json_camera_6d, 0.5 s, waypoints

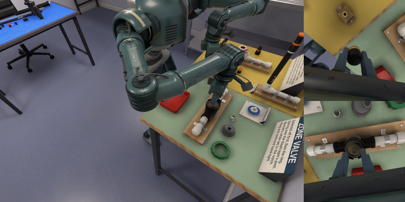R 259 -8 673, 6 64 77, -56 66 -50, 29. L 277 -196 821, 6 63 77, -7 77 -63, 29. Base. Camera 638, -6 -63 -77
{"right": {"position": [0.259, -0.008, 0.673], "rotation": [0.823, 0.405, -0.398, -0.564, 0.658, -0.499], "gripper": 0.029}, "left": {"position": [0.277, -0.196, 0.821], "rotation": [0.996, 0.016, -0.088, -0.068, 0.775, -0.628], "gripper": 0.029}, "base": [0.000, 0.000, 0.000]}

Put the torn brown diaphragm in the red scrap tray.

{"right": {"position": [0.260, 0.005, 0.687], "rotation": [0.823, 0.404, -0.398, -0.564, 0.658, -0.499], "gripper": 0.029}, "left": {"position": [0.277, -0.196, 0.821], "rotation": [0.996, 0.016, -0.089, -0.068, 0.775, -0.629], "gripper": 0.000}, "base": [0.000, 0.000, 0.000]}
